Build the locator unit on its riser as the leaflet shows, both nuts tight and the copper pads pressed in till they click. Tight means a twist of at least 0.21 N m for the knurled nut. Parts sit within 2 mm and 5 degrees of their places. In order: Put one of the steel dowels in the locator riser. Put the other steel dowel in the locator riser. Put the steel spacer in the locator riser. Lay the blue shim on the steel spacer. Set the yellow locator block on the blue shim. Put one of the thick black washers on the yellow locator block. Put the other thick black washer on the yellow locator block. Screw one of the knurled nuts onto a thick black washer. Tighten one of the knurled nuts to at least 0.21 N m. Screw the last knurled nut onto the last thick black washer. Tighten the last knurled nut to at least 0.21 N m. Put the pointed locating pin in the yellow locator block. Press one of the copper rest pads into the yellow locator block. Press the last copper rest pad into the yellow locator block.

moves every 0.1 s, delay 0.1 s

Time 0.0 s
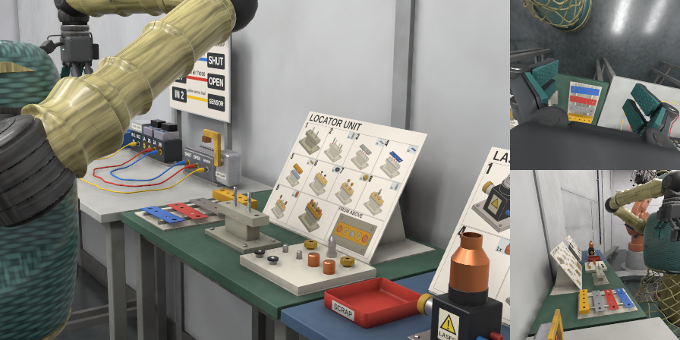C513 R403555675500600501456500590112e489499592

hold
B500500506
B500500520
B500500537
R498500501 B500500551
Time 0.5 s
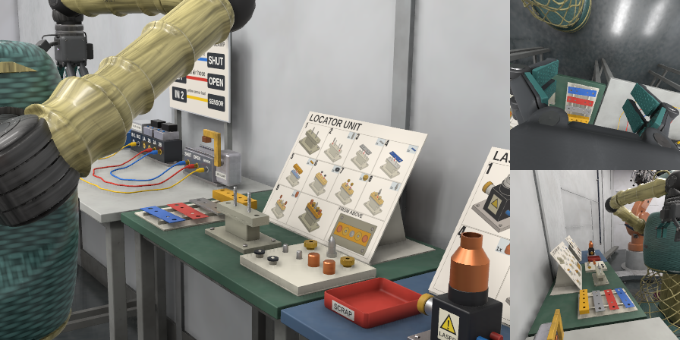C513 R395555677500600501451499587112e486500599

B500500557
R499500500 B500500557
B500500549
B500500535
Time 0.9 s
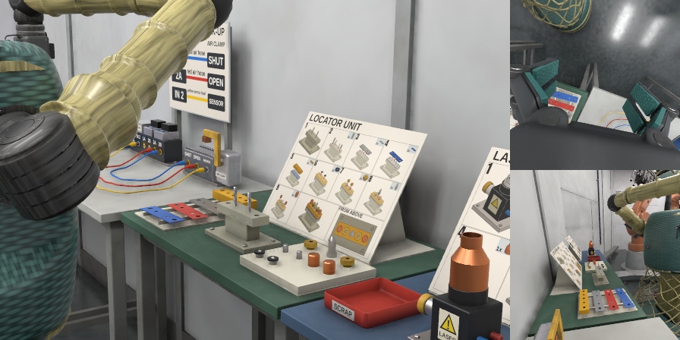C513 R372556678500600500437500578112e475499616

B500500516
R502499499
hold
hold
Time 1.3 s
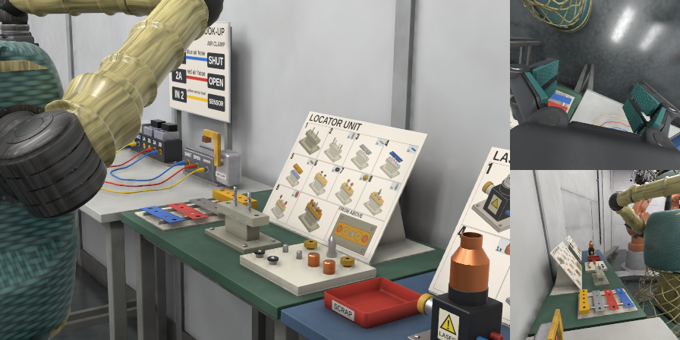C513 R369555677500600501435500576112e473499619

hold
hold
hold
R506502498500502500460
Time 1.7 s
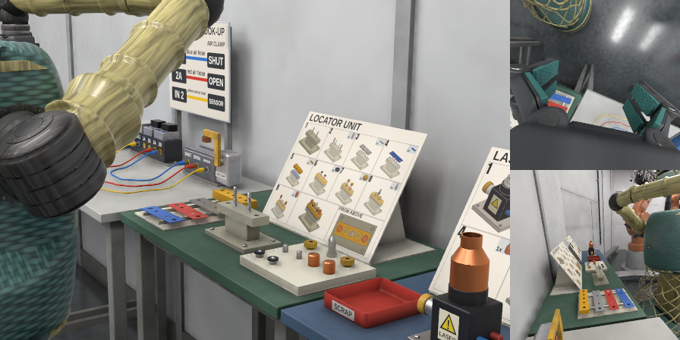C513 R369555677500600501435500576112e473499618

R513505495500504500460
R525508490500508500460
R535511486500511500460
R542514483500513500460
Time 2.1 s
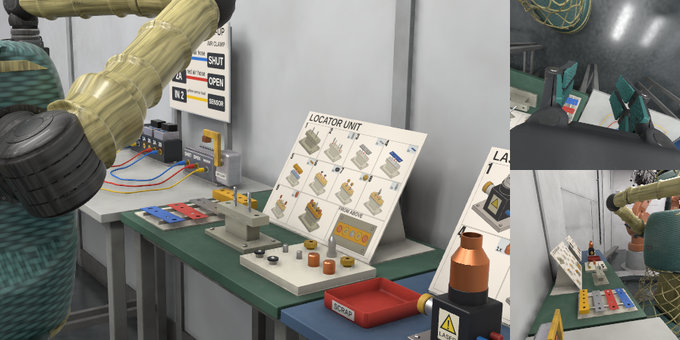C513 R379559674500600501444499583057e483499614

R546516482500515500469
R546516482499515500500
R546516482499515500500
R547516482500515500500
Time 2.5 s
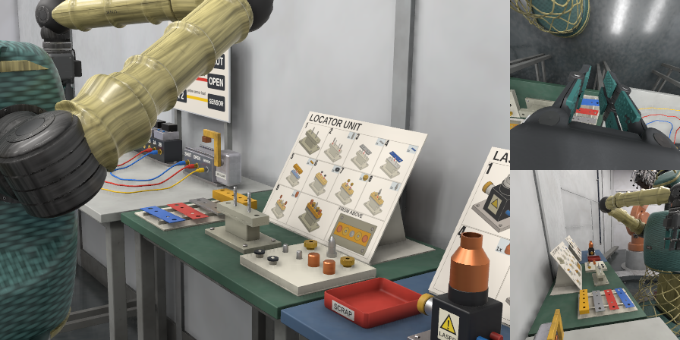C513 R399566665500600501464499593026e501500602

R547516482500515500500
R546516482499515500500
R546516482499515499500
R546516483499515499500
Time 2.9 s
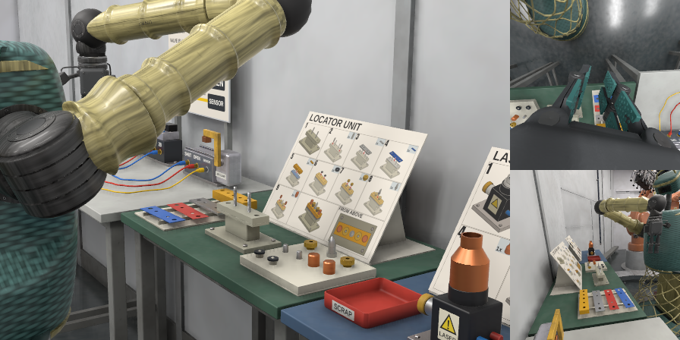C513 R420574657500600501487499599026e517502587

R546516483500515500500
R546517482500515500500
R546517481499515500500
R546516482499515499500
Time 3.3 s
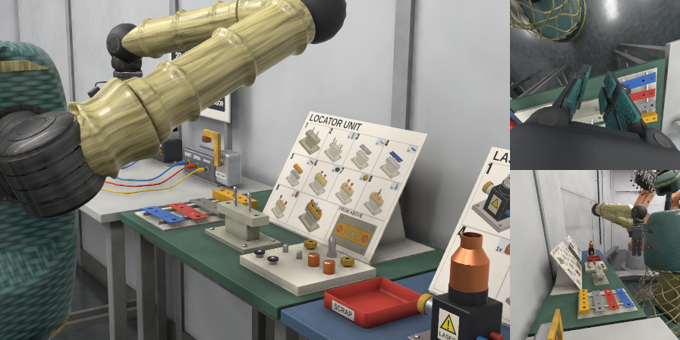C513 R440581649499600501510500599026e530504571

R546516483500515499500
R546516482500515500500
R547517482500515500500e523513459
R546517482499515499500e521514461
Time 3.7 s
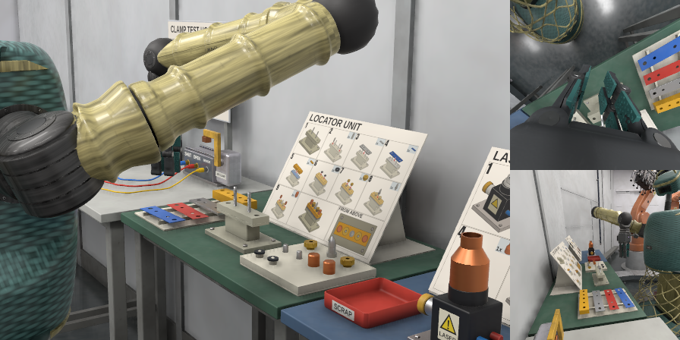C513 R461589640499600501533499594026e540509552

R546517483499515499500
R545516483500515499500
R545516482500515500500
R546516482500515500500
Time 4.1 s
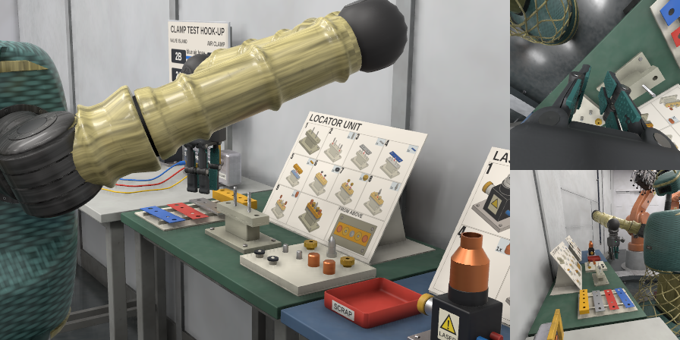C513 R481597632499600501554500584026e548514534

R546517483500515499500
R545517483499514499500e510516464
R545517483499514500500e508516465
R546518483500515499500e506514465
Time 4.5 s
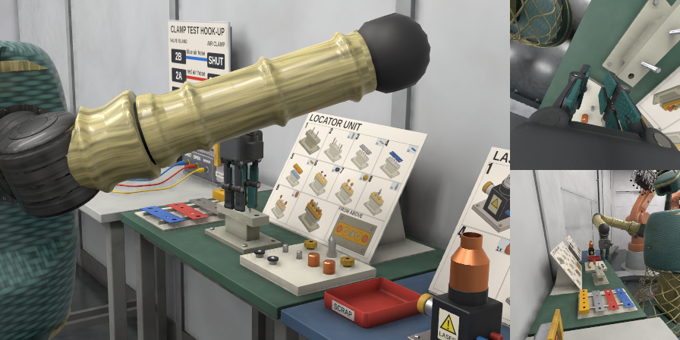C513 R502605624499600500571501570026e552521518

R544517484500515499500
R538515486500512499500
R531513489500510499500
R521510492500507499500
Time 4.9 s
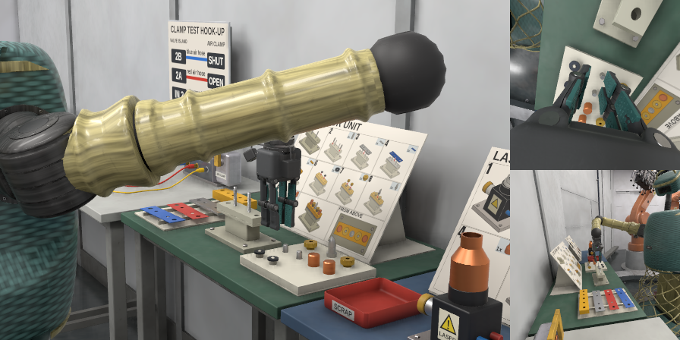C513 R519612617500600500584500555026e553526505

R511506495500504500500
R504503498
hold
R500500501
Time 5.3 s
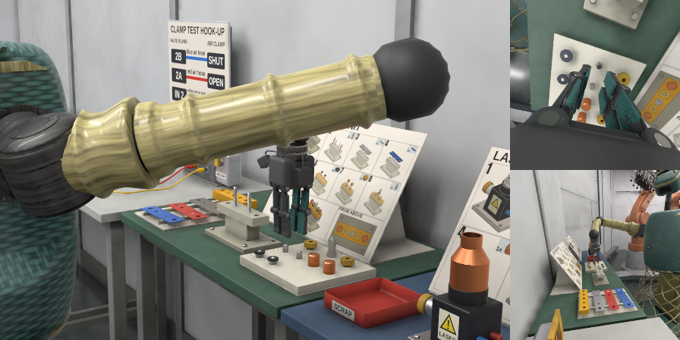C513 R522613616499600500585500552026e553527503

hold
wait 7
R499499501
hold
hold
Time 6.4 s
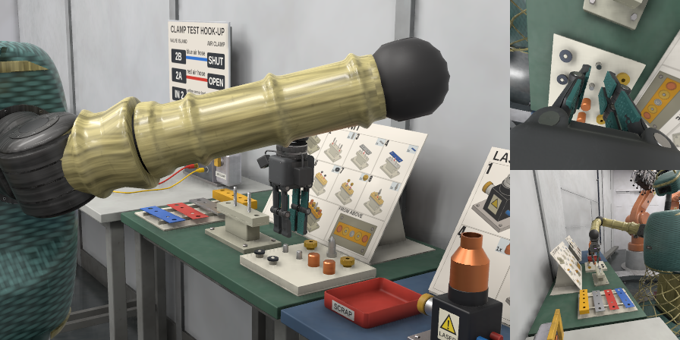C513 R522613616500600500585500552026e553527503

hold
R499504501
R499508502
R500514503
R500518503
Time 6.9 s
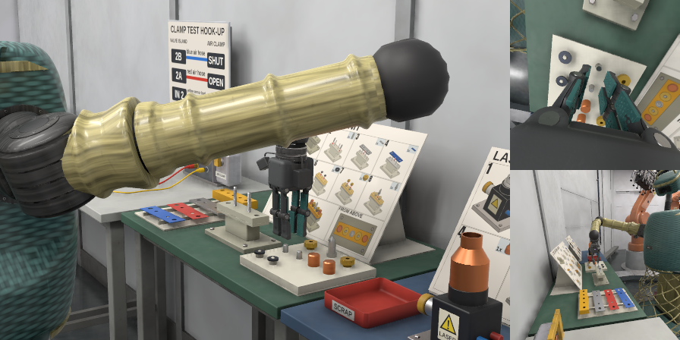C513 R522616617500600500585500552026e554528505

R500518502
R499514500
R499508499
R500504500
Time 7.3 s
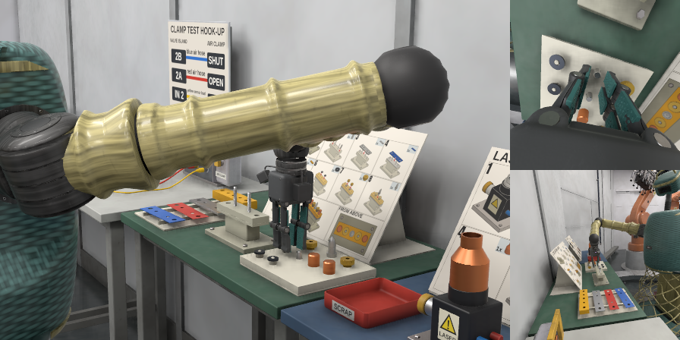C513 R522623617500600500585500552026e554531507

hold
hold
R499499500500500499481
hold
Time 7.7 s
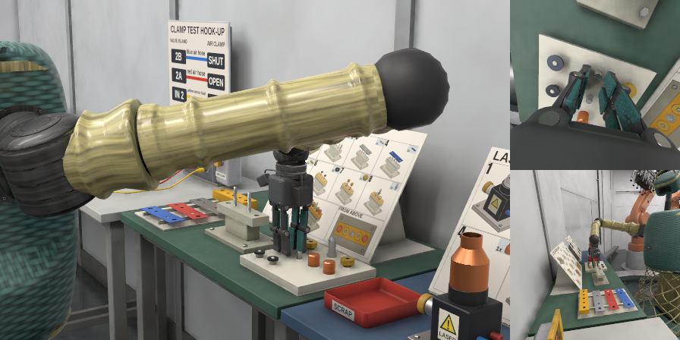C513 R522624617500600500585500552026e554531507

hold
hold
R500500500
R500500500500500500495
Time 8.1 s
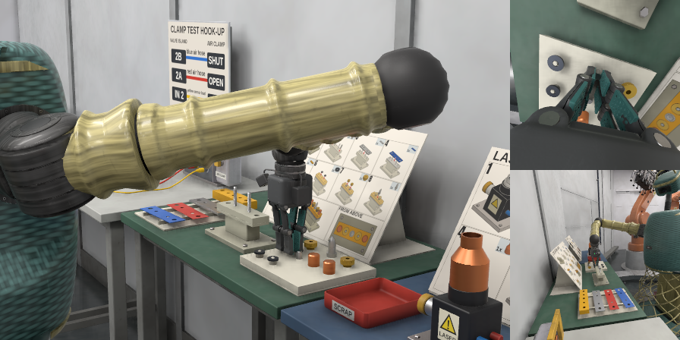C513 R522624617500600500585500552010e554531507

hold
hold
R500495501e500501500
R500489501e500499497
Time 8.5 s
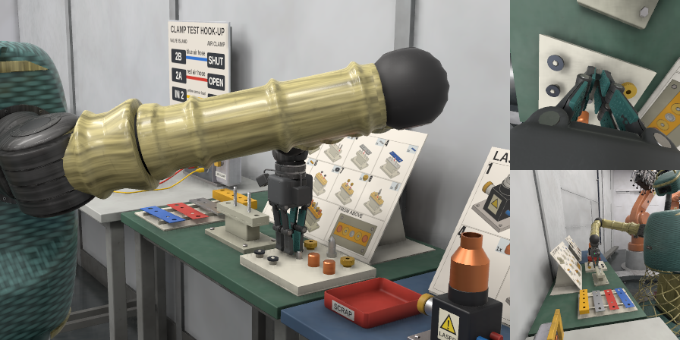C513 R522623617500600500585500552010e554531507

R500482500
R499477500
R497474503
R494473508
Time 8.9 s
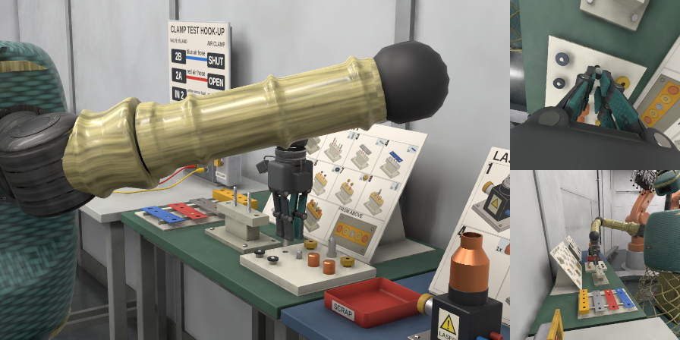C513 R522614617500600501585499552010e553527505

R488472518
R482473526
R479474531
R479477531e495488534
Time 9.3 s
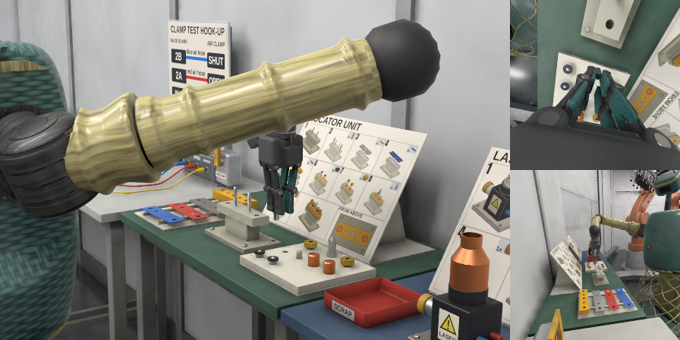C513 R515601628501600500585500552010e551519516

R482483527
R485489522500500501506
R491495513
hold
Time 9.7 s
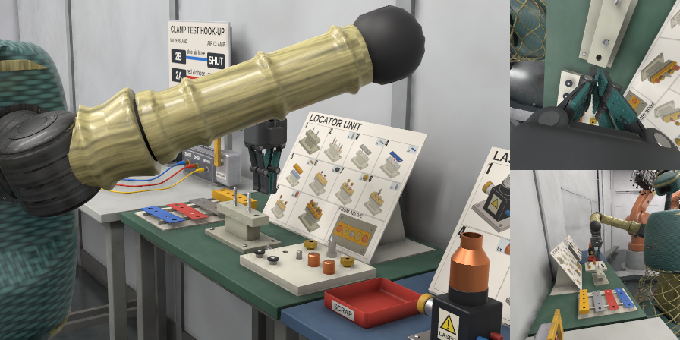C513 R509596637500600499586500552004e549516527

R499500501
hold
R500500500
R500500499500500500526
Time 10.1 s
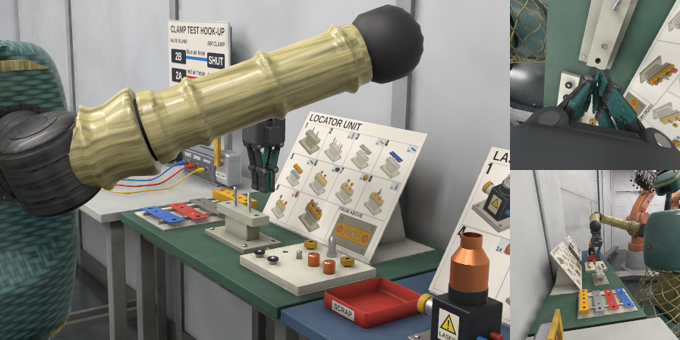C513 R509596638500600500585500552004e549516527

R503501495
R506503490
R512508481
R518515472
